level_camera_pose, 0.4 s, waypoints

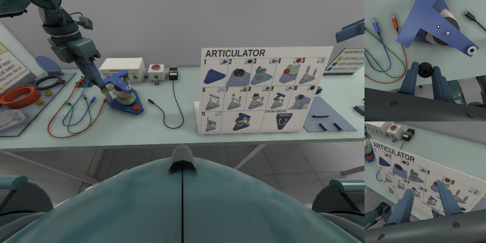R 352 85 308, -45 71 54, 77 0 64, 44. L -292 235 360, 0 100 0, 93 0 -38, 25. Base. Head 0 52. Camera 402, 0 79 62, 100 0 0
R588521327455571554577500564044 L427559340500600500593500462025 B500500500 E500500

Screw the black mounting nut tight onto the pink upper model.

L435556348500600501600500492022
